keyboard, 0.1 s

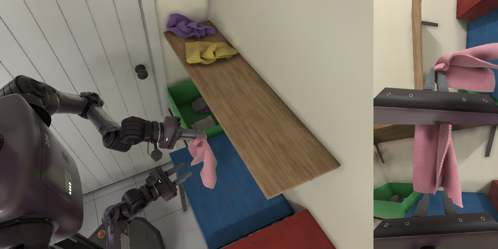R -43 797 401, 79 12 59, 60 0 -80, 31. L 9 633 440, 93 34 13, -34 94 -4, 5. Base. Camera 1800, -4 79 61, 100 5 0

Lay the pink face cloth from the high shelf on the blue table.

R> d7 f1 w6 L> x5
